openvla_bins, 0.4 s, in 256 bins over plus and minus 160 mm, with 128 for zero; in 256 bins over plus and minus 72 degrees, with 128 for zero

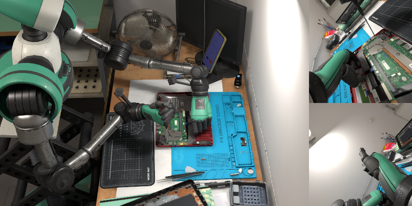R 85 -10 1519, 88 -47 -1, 28 54 -79, 0, tips 54 100 77, 23 46 56, 5 45 53, -13 42 46, -28 41 44. L 156 99 1698, 5 72 69, 3 -69 72, 1, tips 18 -35 106, 18 -59 107, 7 -44 74, -10 -40 66, -21 -39 59. Base. Camera 1246, -6 -73 -68

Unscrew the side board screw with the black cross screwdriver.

121 121 136 126 108 108 0 128 128 128 128 128 128 128 128 128 128 128 128 128 128 128 128 128 128 128 128 128 7 128 128 128 128 128 128 128 128 128 128 128 128 128 128 128 128 128 128
